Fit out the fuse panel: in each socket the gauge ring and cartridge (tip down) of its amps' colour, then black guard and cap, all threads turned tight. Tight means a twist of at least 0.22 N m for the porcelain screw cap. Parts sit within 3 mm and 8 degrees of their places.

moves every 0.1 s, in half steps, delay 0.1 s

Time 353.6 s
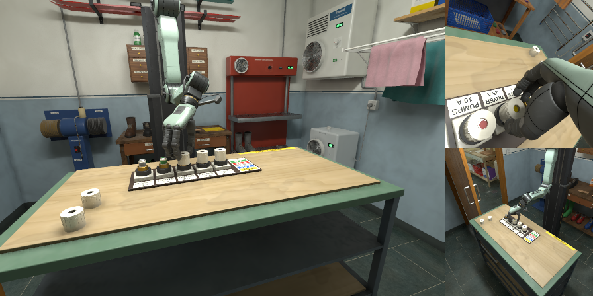C516 R462547423499600501455500411047t520523649i531589650m508589649r487548579e434499526

R499500502499440497500
R499500502498442499500
R500500500500444500500
R500502500500446500500
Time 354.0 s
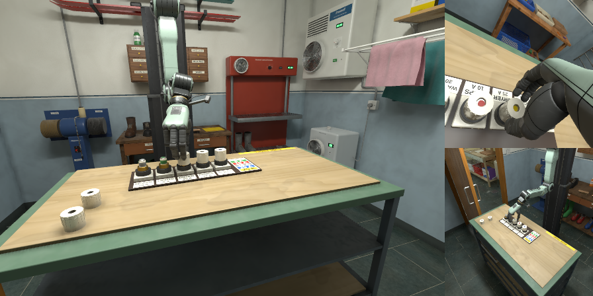C516 R461547423500600500499500400047t520523649i531589650m508589649r487548579e430500534

R500500500498448499500
R500500500501448498500
R500500500501446498500
R500500500500444500500
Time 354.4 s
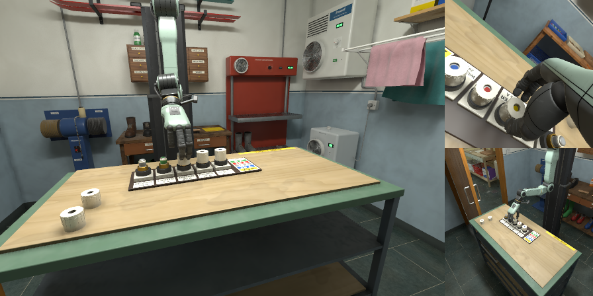C516 R462547423500600500539500408047t520523649i531589650m508589649r487548579e430500533

R500500500500442500500
R498500499500440500500
R498502499502438501500
R500500500502432501500
